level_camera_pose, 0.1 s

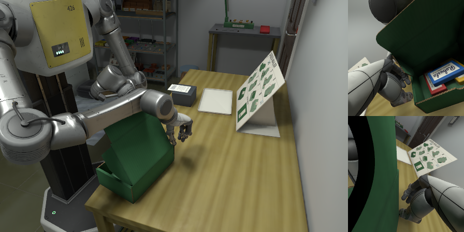R 13 551 702, -1 100 0, 71 1 71, 22, tips 15 32 134, 25 70 135, 7 69 135, -11 44 71. L -110 529 757, 19 98 -8, -90 21 39, 19, tips 16 -33 134, 26 -68 135, 7 -68 135, -11 -43 71. Base. Camera 1403, 0 54 84, 100 0 0
R503638426499600500571501571022t500500500i500500500m500500500r500500500 L472632439519598492410521539019t500500500i500500500m500500500r500500500 B500500500

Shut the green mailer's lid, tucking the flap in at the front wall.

Ri500500501 L472632439519598492410521539020i500499501m500501500
